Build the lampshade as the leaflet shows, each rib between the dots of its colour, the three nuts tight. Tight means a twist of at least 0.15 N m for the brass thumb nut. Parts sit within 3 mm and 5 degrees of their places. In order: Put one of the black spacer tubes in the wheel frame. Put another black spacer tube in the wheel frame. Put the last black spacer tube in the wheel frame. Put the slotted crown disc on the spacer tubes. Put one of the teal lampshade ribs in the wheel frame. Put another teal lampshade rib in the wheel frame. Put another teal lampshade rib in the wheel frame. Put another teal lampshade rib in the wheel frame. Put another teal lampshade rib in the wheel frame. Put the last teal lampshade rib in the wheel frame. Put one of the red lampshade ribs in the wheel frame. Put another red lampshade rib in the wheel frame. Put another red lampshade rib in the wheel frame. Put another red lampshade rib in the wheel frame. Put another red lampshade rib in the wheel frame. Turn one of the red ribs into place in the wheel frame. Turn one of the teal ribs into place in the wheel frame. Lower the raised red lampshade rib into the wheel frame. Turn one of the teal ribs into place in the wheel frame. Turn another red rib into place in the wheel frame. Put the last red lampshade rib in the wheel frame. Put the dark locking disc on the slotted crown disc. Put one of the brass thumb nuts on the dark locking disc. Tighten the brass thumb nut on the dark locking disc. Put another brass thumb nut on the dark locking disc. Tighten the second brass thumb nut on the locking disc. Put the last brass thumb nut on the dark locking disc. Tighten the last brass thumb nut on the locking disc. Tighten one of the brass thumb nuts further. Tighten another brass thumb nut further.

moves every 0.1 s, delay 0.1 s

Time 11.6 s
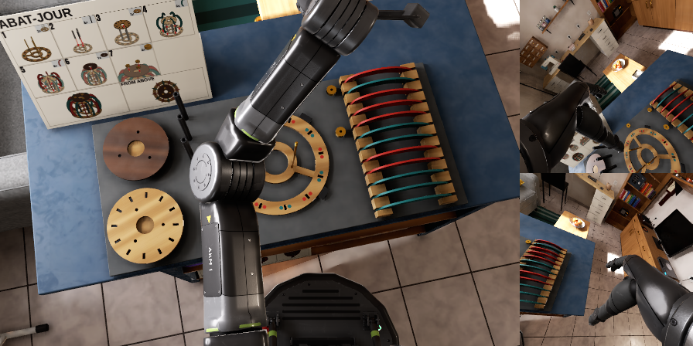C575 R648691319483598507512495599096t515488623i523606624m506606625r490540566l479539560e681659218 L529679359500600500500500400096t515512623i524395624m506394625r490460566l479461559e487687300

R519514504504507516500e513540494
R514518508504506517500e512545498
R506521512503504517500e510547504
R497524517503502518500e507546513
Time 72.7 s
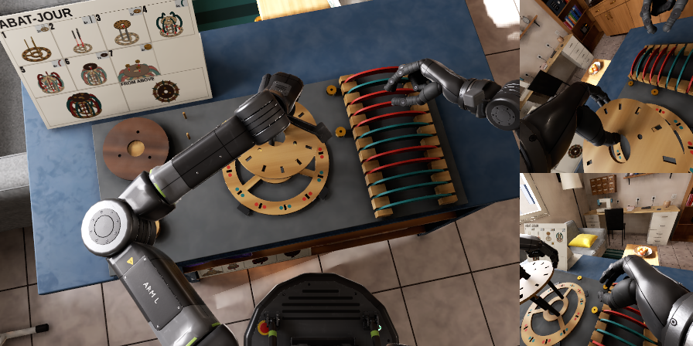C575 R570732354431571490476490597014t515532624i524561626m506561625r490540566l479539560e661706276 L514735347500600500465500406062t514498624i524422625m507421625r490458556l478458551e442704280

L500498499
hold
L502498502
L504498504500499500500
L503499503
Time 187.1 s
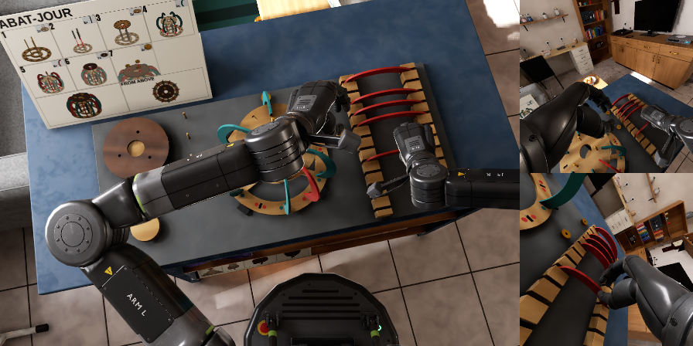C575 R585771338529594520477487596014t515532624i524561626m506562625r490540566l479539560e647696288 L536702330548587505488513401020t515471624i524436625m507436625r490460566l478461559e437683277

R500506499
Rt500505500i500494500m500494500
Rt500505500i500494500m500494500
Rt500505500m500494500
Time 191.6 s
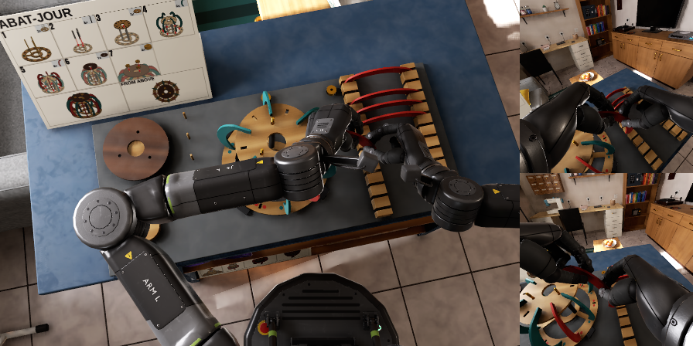C575 R555731326438575522526493596000t515539624i524553625m507554625r490543556l478542551e657698281 L546721328550587506492512401003t515463624i524445626m507445626r490460566l478461559e443692282

Lt500497499i500502499m499504498
Lt501490497i499504498m499508497r500500498l501500498
R500499499t503513496i498493498m499494498 Lt502484493i498506496m499510495r500500497
Rt501504499i499498499m500498499 Li498507497r500500497l501500497
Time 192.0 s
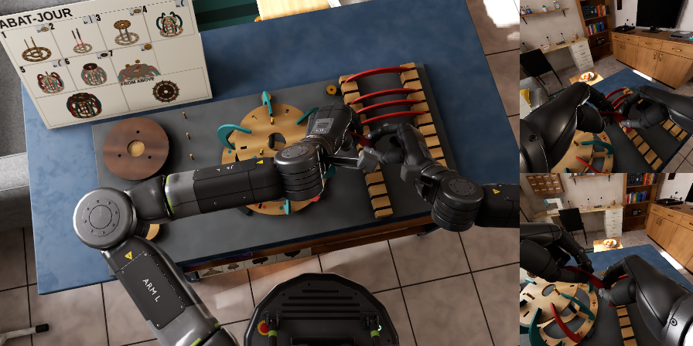C575 R555731326437575522526493596000t515539624i524553626m507554625r490543556l478542551e657698281 L546721328550587506492512401000t515462624i524446625m506447625r490460564l479461558e443692282

Rt500499500i500501500m500500499 Lt502483494i498508497m499509496r500500497
Rt500499500i500501500m500501500 Lr500500497l500500498
Rt500498500i500502500m500502500 Lr500500497l500500498
Rt500498500i500503500m500502500 Lr500500497l500499498
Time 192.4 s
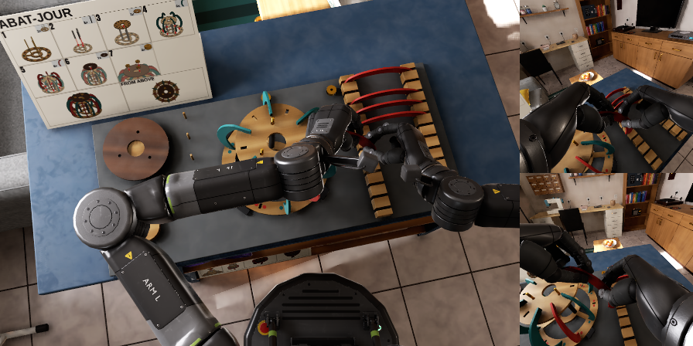C575 R555731326437575522526493596004t515536625i524555626m507556625r490543556l478542551e657698281 L546721328550587506492512401000t515462624i524446625m506447626r490460560l479460555e443692282

R501498499t500495500i500507500m500505500r500499501l500499501
R506492498m500505500r500499502l501497503 Lt501483494r500499498l500499498
R513485499500499500500r500498506l500499504 L499499497500501500500
R519484508500494500500r500499504l500499503 L495501490501507500500
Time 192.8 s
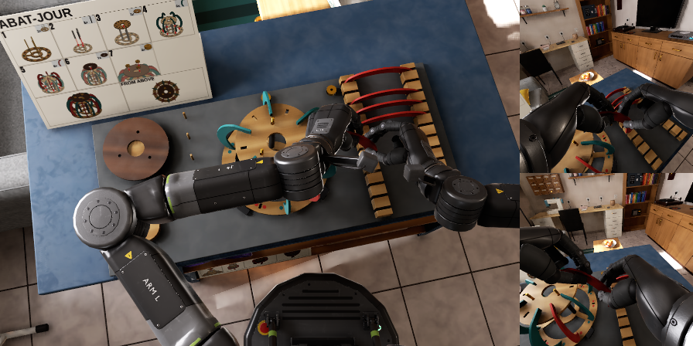C575 R558728326437575522526493596015t514532625i524562626m507562625r490541559l478540553e659696279 L545721328550587506491512401000t515462624i524446625m505447626r490459558l479459553e443692282

R522488519500488501500r500499507l501500505 L489505481501515501500r499499499l500499498
R520497532501483502500l501499504 L482509470501525502500
R515506539501480502500r500499503l501500504e509491491 L477511463501530503500
R511509537502482502500r500500501l500500502e500490500 L477510466501529502500r500499499
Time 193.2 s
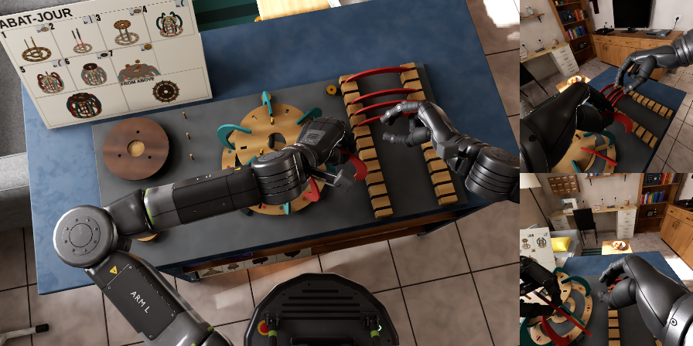C575 R565727337433574508504493600015t515532625i524562626m507562625r490540565l479539558e666693272 L539725316547588492461512409000t515462624i524446625m505447626r490459557l478458551e432693272

R508506531502485502500 L482508472500524502500
R507506527501487502500 L485507475500521502500
R508506526501488501500i499500500e491504509 L484508471500524502500
R508506524501489501500e490517510 L480510465501530502500
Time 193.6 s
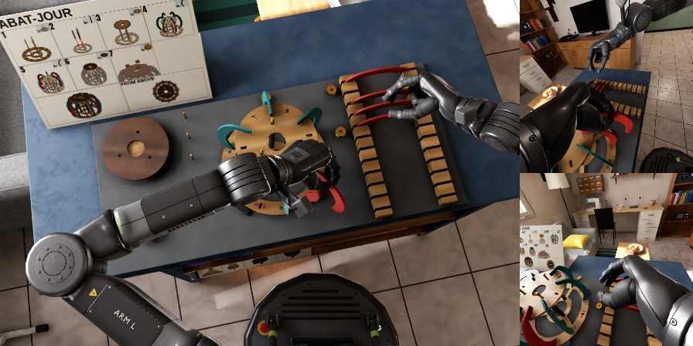C575 R568730348431572496486492599015t515532625i524562626m507562625r490540566l479539559e665689274 L532728306540589480436512424000t515462624i524446625m505447626r490458556l478458551e426693265

R505504517501491501500 L476511464502534502500
L472512469503536503500e494507489
L470509482504536502500e500505498
R500499498501500500500 L468508496506536502500e505506507
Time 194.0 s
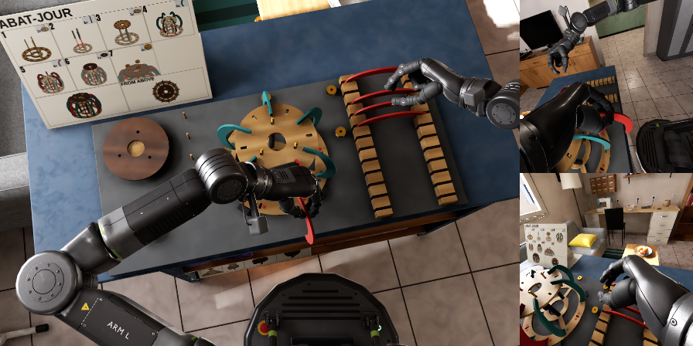C575 R570731354431571490476490597015t515532625i523562626m507562625r490540566l479539559e662694277 L519734292522592468406511468000t515462624i524446625m505447626r490458556l478458551e422696258

L466507512508535502500e509505515
L465505527509532501500
L469510533510527500500
L476520531511521499500
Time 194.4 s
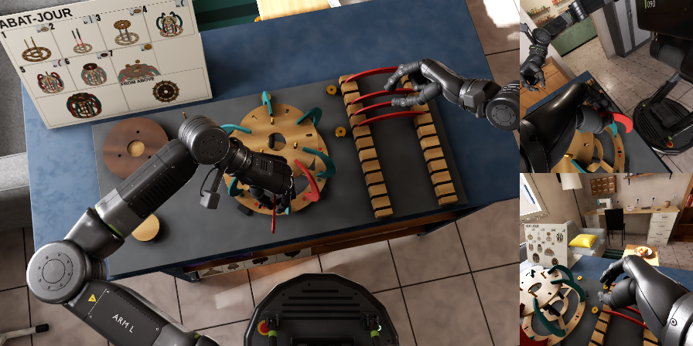C575 R570731354431571490476490597015t515532625i523562626m507562625r490540566l479539559e662695277 L505737301508596474402512514000t515462624i524446625m505447626r490458556l478458551e426698264

L485524521510513500500
L493521510
L499512502
L501505499t500483493i498509496r500499500
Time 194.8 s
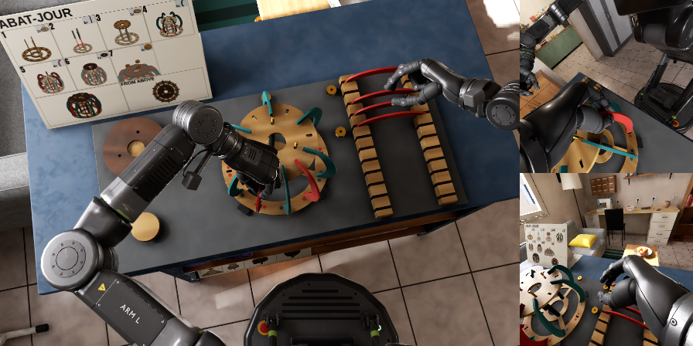C575 R570731354431571490476490597015t515532625i523562626m507562625r490540566l479539559e662695277 L501746308506598481404511526000t515462624i524446625m505447626r490458556l478458551e428702266

hold
L500499499
hold
hold
hold
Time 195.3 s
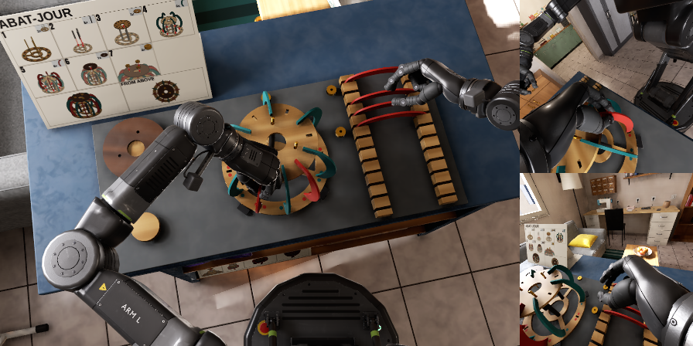C575 R570731354431571490476490597015t515532625i523562626m507562625r490540566l479539559e662695277 L501746308505598481404510526000t515462624i524447625m505447626r490457556l478458551e429702266

hold
L501501500501504499500
L501502500502507498500
L501502500502506498500
L500501499
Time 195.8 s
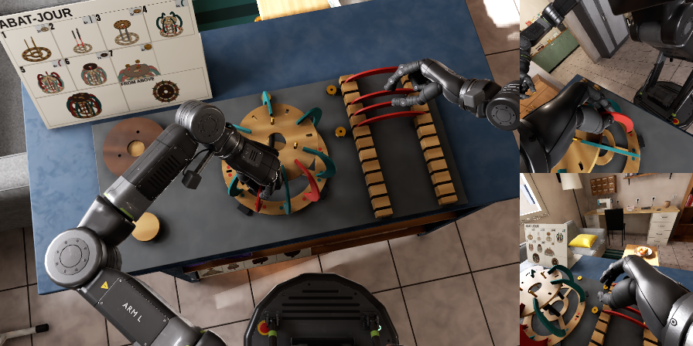C575 R570731354431571490476490597015t515532625i523562626m507562625r490540566l479539559e662695277 L501747308506598483406512533000t515462624i524447625m505447626r490457556l478458551e429703267

L500501499
L500502499
L500502499
L500502499
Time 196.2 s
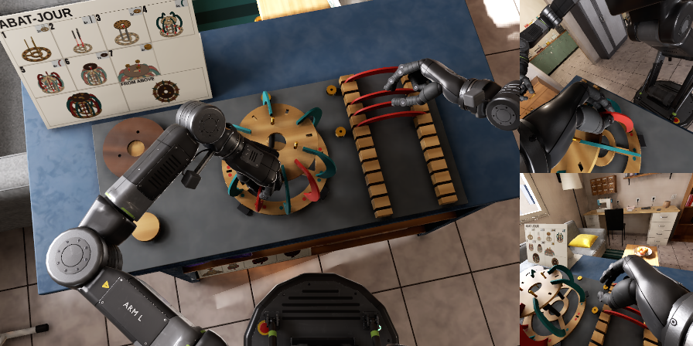C575 R570731354431571490476490597015t515532625i523562626m507562625r490540566l479539559e662695277 L501748308506598483406512533000t515462624i524447625m505447626r490457556l478458551e430703267

hold
hold
hold
L500501499
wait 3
L500497499
L500494499
hold
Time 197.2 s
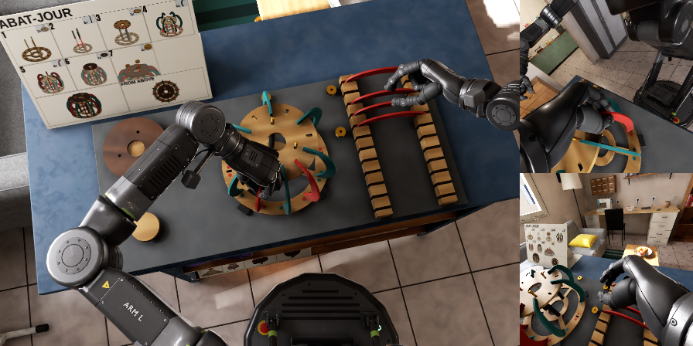C575 R570731354431571490476490597015t515532625i523562626m507562625r490540566l479539559e662695277 L501748308506598483406512533000t515462624i524447625m505447626r490457556l478458551e430703267

hold
hold
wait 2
L499499498500499501500
L499500498500498501500
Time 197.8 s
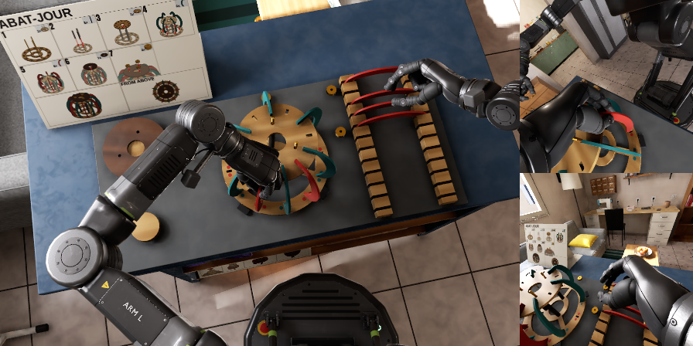C575 R570731354431571490476490597015t515532625i523562626m507562625r490540566l479539559e662695277 L501747308506598483406511532000t515462624i524447625m505447626r490457556l478458551e429703267

L500501498
L500502498
L500502499
Le500498500
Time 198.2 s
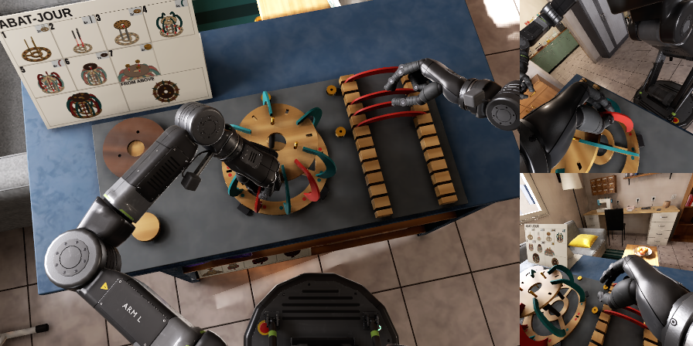C575 R570731354431571490476490597015t515532625i523562626m507562625r490540566l479539559e662695277 L500748308506598483406511531000t515462624i524447625m505447626r490457556l478458551e429703267

L501501499
hold
hold
hold
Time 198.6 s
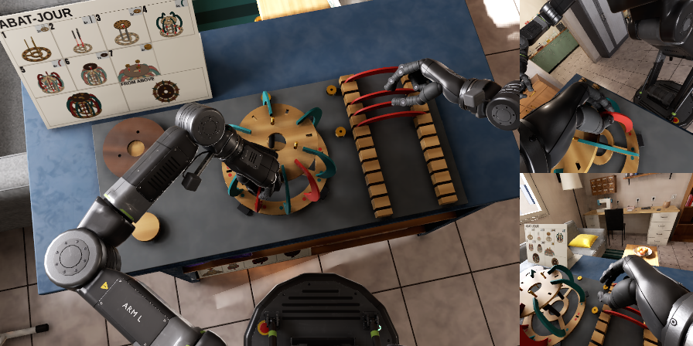C575 R570731354431571490476490597015t515532625i523562626m507562625r490540566l479539559e662695277 L501749308506598483406511531000t515462624i524447625m505447626r490457556l478458551e429703267

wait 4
L500500499
hold
hold
hold
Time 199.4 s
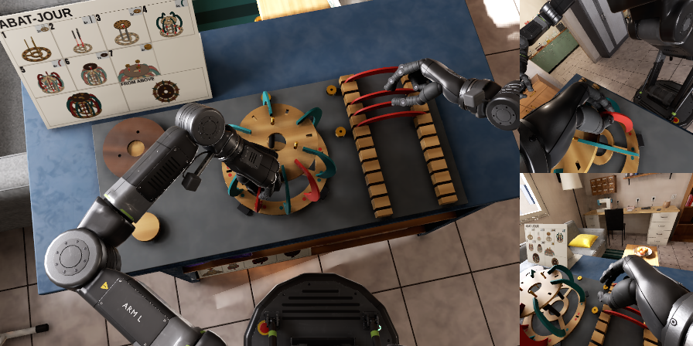C575 R570731354431571490476490597015t515532625i523562626m507562625r490540566l479539559e662695277 L501749308506598483406511531000t515462624i524447625m505447626r490457556l478458551e429703267

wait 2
L500501499
L500502499
L500503499
L500502499t500487495i498506498m500507497
L501501499t500496499i499502499m500502499
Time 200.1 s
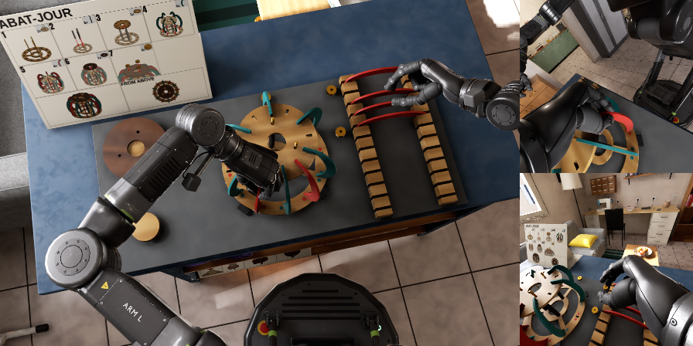C575 R570731354431571490476490597015t515532625i523562626m507562625r490540566l479539559e662695277 L500750308506598483406511531000t515462624i523447625m506447626r490457556l478458551e429703267

Lt500501500i500499500m500499500
Lt500501500m500499500
Lt500502500i500498500m500498500
Lt500502500i500498500m500498500
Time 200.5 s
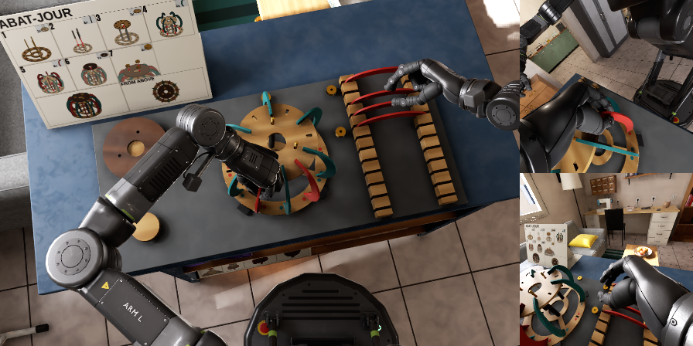C575 R570731354431571490476490597015t515532625i523562626m507562625r490540566l479539559e662695277 L501751308506598483406511531004t514464624i523445625m506445626r490457556l478458551e429703267

Lt500505500i500494500m500493500r500501501l500501501
Lt500505500i500493500m500492499r500502504
L500499499r500501503l501502505
Lr500501507l501501504
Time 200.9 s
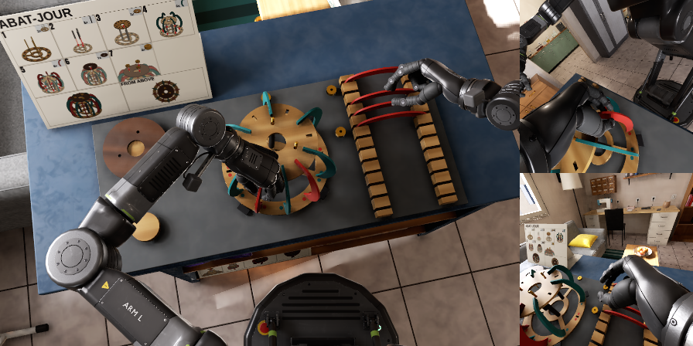C575 R570731354431571490476490597015t515532625i523562626m507562625r490540566l479539559e662695277 L501751308506598483406511531016t514469624i523438625m506437625r490459559l478460553e429703267

R501501500501500497500t500501500i500499500m499499500 L500495500t501500500r500501505
R502506500502501491500 L501486502m501500500r500501505l501501503
R504512501505502483500 L502474505r500500502
R506519502507503473500 L503460507r500500502l500501502
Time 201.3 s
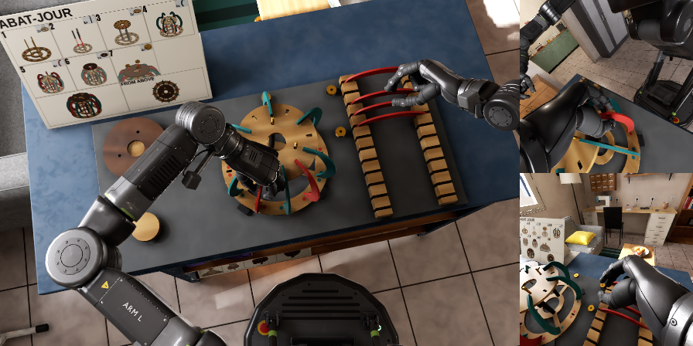C575 R571734355440580494476490597014t515532625i523561626m506561625r490540566l479539559e661691278 L501745309506598483406511531017t515469624i523437625m506437625r490460565l479461557e430702268

R508524504509504467500 L503452506501500500500l500500502e504479509
R508525505510504465500 L505448503503499500500i500499500
R508527505510504465500 L509449499505498499500t500501500i500498500m500499500
R507527504510504464500 L518452496510496497500
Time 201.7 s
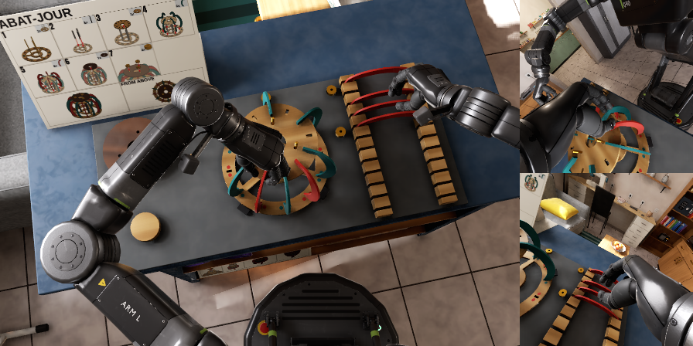C575 R576746357484598508476489596014t515533625i523561626m506561625r490540566l479539559e652684284 L503725311507599487405510530018t515469624i523436625m507437625r490460566l479461559e430694270

R507531504510504466500e463498522 L525455496515494496500
R506536503509504471500 L530457495518493496500
R505538502507503478500 L532459495519492495500
R503533500503501488500 L533460495519492495500
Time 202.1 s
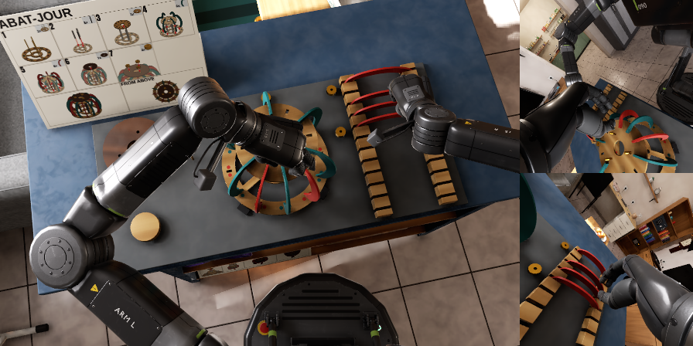C575 R580761360526595519476487596014t515533625i523561626m506561625r490540566l479539559e638686292 L515707311512599512403509523020t515470624i523435625m507436625r490460566l479461559e430687269

R502522500 L533460495520493495500e501481501
R501510499 L534460495520493495500e506478504
L531463495518493495500e506480504
L524470496514494495500
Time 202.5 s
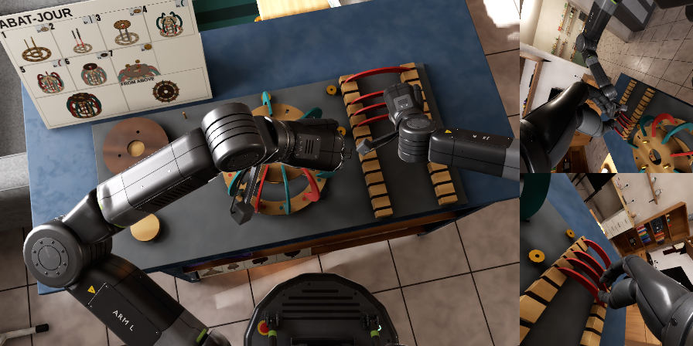C575 R580767360529594520476487596014t515533625i523561626m506561625r490540566l479539559e636690293 L528690310516590540402510516020t515470624i523435625m507436625r490460566l479461559e432679271

L516480497510496497500
L508490498
hold
hold
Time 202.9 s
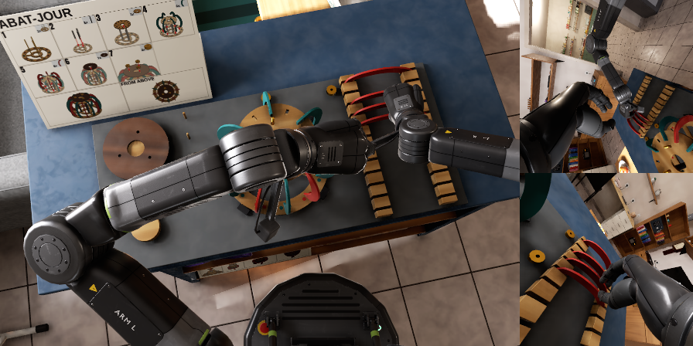C575 R580767360529594520476487596014t515533625i523561626m506561625r490540566l479539559e636690293 L533685310516586548402512513020t515470624i523435625m507436625r490460566l479461559e433676272

R502506499
R503514499 L501499499
R502517499e497509501
R501514500t500503500i500496500m500497500e494507502
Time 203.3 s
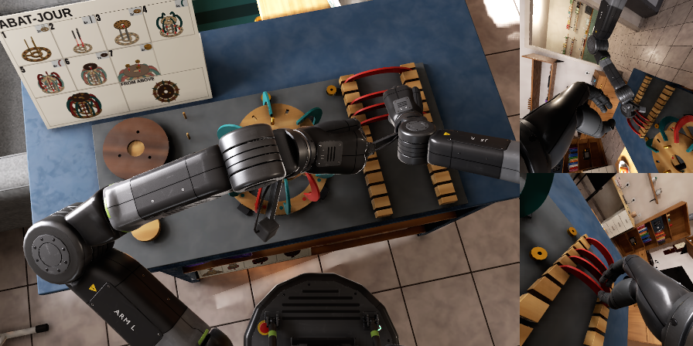C575 R581771360529594520476487596014t515533625i523561626m506561625r490540566l479539559e636693294 L533685310517586548402512513020t515470624i523435625m507436625r490460566l479461559e434676272

R500508500t500505500i500494500m500495500
Rt500505500i500494500
Rt500505500i500493499m501496500
Rt500505499i500494499m501496500
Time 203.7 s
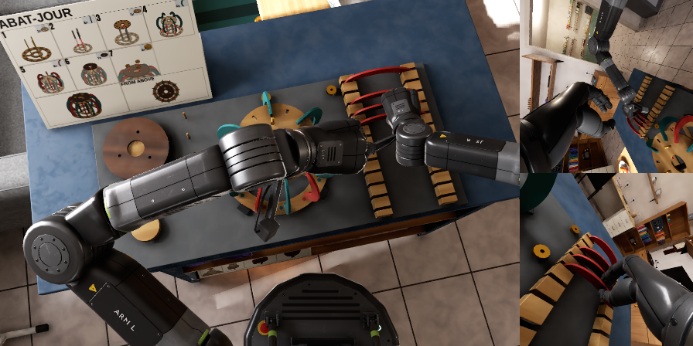C575 R580773360529594520476487596003t515537625i524555626m506556625r490540566l479539559e635694294 L533685310517586548402512513020t515470624i523435625m507436625r490460566l479461559e433676272

R501502498t500501499i500498499m500495500
Rt500504499i500498499m500500499
Rt501511497i499495498m500498498r500500499l500500499
Rt502516495i498493498m500496497r500500497l501500497
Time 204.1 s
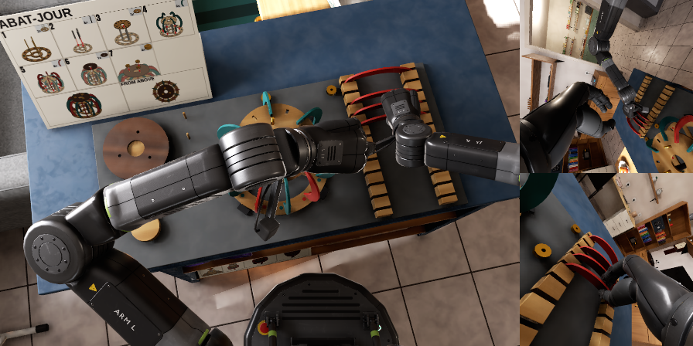C575 R581774360529594520476487596001t514538625i524554626m506555625r490540565l478539559e635694294 L533685310517586548402512513020t515470624i523435625m507436625r490460566l479461559e433676272

hold
R501491499t502513496i498492497r500500497l501501497
R501479499r500500497
R500464500t502514495m499494497l500500498
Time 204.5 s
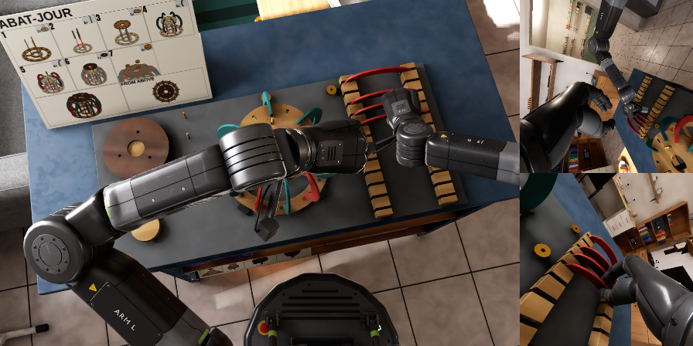C575 R581770360529594520476487596000t515539625i524554626m507555625r490540562l479540556e636692293 L533685310517586548402512513020t515470624i523435625m507436625r490460566l479461559e433676272

R499454498500499500500t502513496m499495498r500500497l500500498e506471497
R494449495498495501500l500500498
R487449491496489503500t502514495i498492497m499494497r500501497l500501498
R479454486494483505500t502513495i498493497l500501498
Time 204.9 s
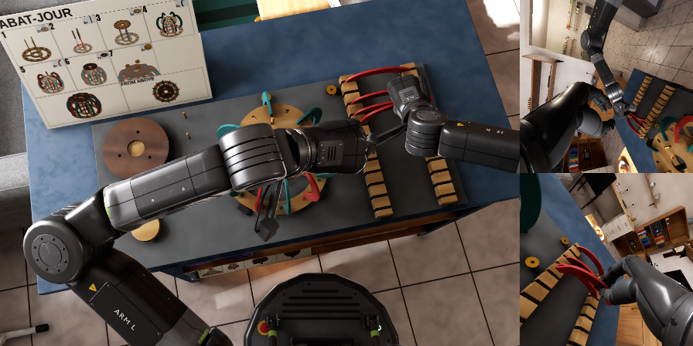C575 R578751358526595520469489594000t514539625i524553626m506555625r490540559l479540553e640680291 L533685310517586548402512513020t515470624i523435625m507436625r490460566l479461559e433675272

R472459482492477506500
R468464479490473506500t503515495i498492497r500501499l500501499e505479493
R467466479490471507500t503517494i498491497m500493497l500501499e502483495
R466466479490471508500t504518493m500492496
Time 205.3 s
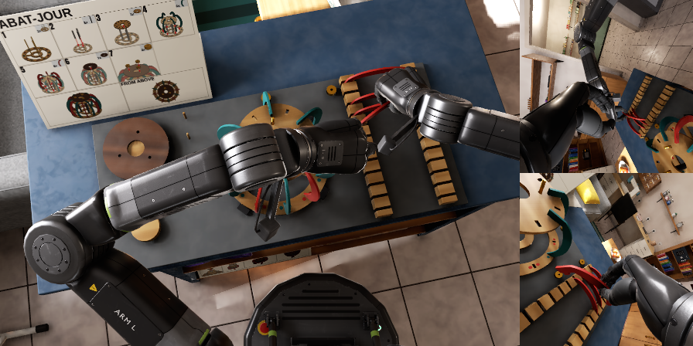C575 R565736350511598514438496578000t514539624i524553626m506555625r490542557l478542551e643672288 L533685310517586548402512513020t515470624i523435625m507436625r490460566l479461559e434676272

R465465479490471508500i497490496r499501499
R465466479490471508500
R466467480490472507500r500501499
R465467479489471507500
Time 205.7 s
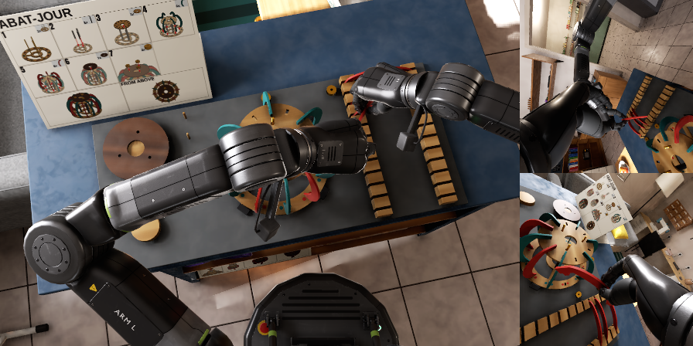C575 R550722342498600502412497547000t514539624i524553626m507555625r490542556l478542551e639672290 L533685310517586548402512513020t515470624i523435625m507436625r490460566l479461559e434676272

R464467479489471507500t503516495i498492497m499493497
R469471481491474507500t503517494i498491497 L500508504
R475477485493480506500t503516495i498492497 L501524513
R485486490495488504500t503517494i498490496 L502528515
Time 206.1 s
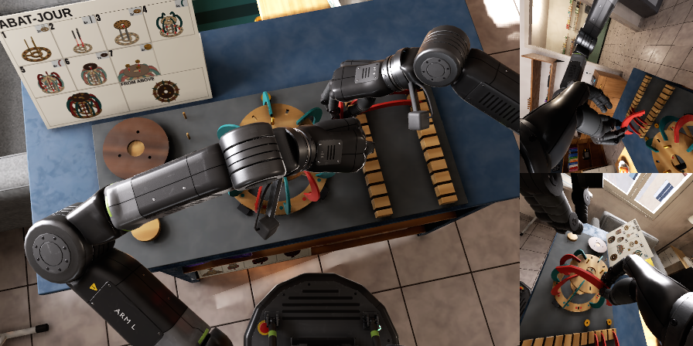C575 R536710334490599487401492513000t514539625i524553626m507555625r490543556l478542551e627677295 L533690313517586548402512513020t515470624i523435625m507436625r490460566l479461559e433678272

Rt503513496i498493497m499494498 L502516508
R500498498499498500500 L502502501501500500500
R502498498500500500500m499494497
Ri499493497
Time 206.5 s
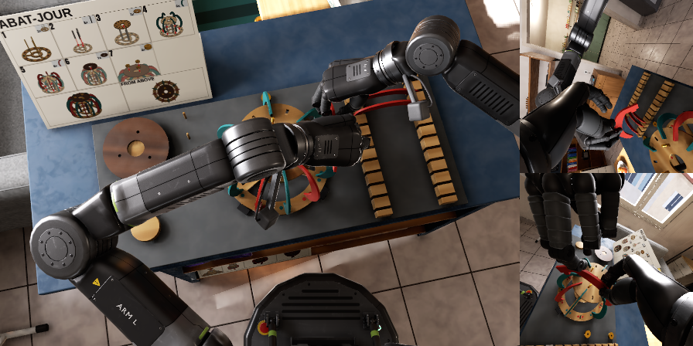C575 R534708332490598484401491508000t514539625i523553626m506554625r490543556l478542551e625677296 L533694315517586549402512513020t515470624i523435625m507436625r490460566l479461559e433680273

hold
hold
hold
hold
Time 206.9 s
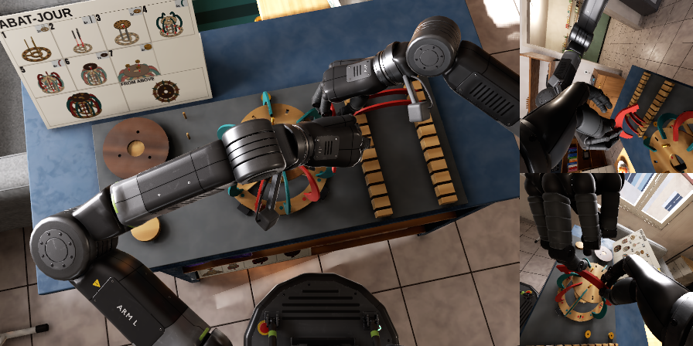C575 R534708333490598484401491508000t514538625i524553625m506554625r490543556l478542551e625677296 L533694315517586549402512513020t515470624i523435625m507436625r490460566l479461559e433680273

R502500499
L502499498
R502499500
hold
R501499499
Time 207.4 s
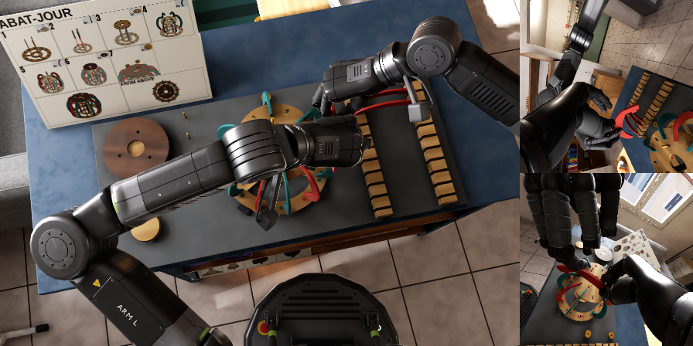C575 R535708333490598484401491508000t514538625i524553625m506554625r490543556l478542551e625678296 L533694315517586549402512513020t515470624i523435625m507436625r490460566l479461559e433680273

hold
L502502500501499501500
L505508503502498504500
L506513507502498505500
L505516509
